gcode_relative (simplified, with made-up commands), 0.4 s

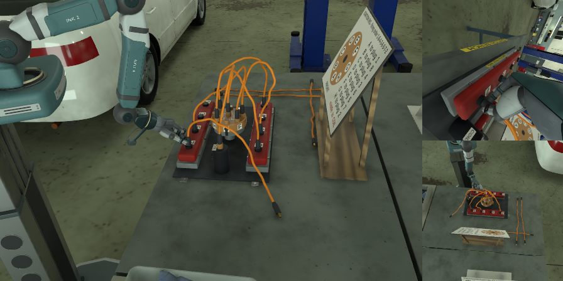R 498 44 940, 70 -48 -52, 42 87 -24, 2, tips 18 34 124, 16 58 126, 7 45 63. Base. Camera 389 -1073 1660, 14 82 -55, 97 -22 -7

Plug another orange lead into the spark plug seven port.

G91 G1 X0.4 Y0.6 Z6.2 A0.0 B0.0 C0.0 S3.0
M100 (thumb) -0.3 -31.1 13.0
M100 (index) -6.1 35.0 16.0
